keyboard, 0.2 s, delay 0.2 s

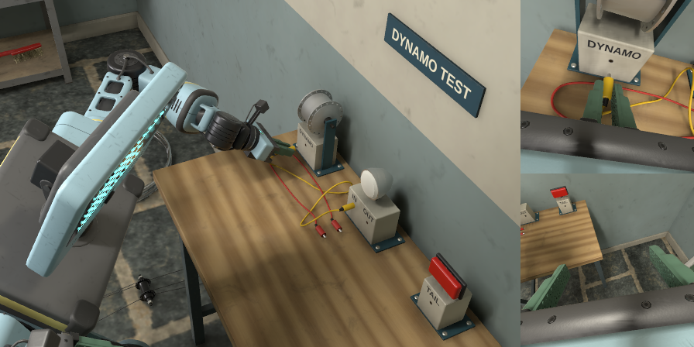R -163 699 366, 81 56 16, 27 -12 -96, 110. L 70 1006 1192, 75 57 34, 42 -1 -91, 13. Base. Camera 1067, 0 67 74, 100 0 0

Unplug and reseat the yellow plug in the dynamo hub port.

L> a1 x12
